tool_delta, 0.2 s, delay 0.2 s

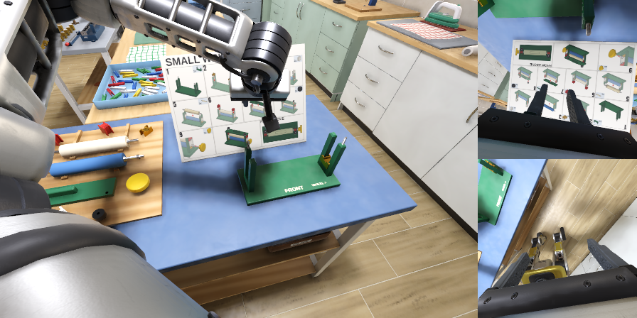R 279 151 49, 0 100 0, 85 0 -53, 110. L 41 272 441, 2 76 65, -100 1 2, 37. Base. Head 32 47. Camera 1345, 0 73 68, 100 0 0

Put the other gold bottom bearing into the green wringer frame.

R500500500500500500500 L494620510508501510503 B500500500
